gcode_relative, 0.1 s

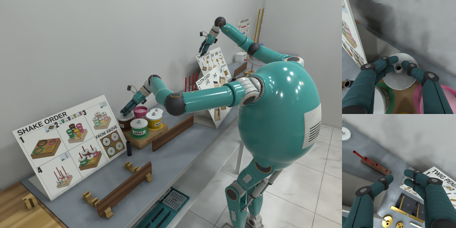R 615 -91 332, 46 15 -87, 71 -65 26, 22, tips 0 -21 146, 12 19 146, -12 19 146. L 499 605 143, 33 65 -68, 77 -61 -20, 11, tips 0 14 146, 12 -9 145, -12 -18 147. Base. Camera -508 1096 722, 68 -55 -48, -63 -78 0

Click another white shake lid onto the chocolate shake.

T1 G91 G1 X0.0 Y0.0 Z0.0 A0.0 B0.0 C0.0 S21.9
T2 G91 G1 X-0.3 Y-0.6 Z-5.6 A0.0 B0.0 C0.0 S0.0
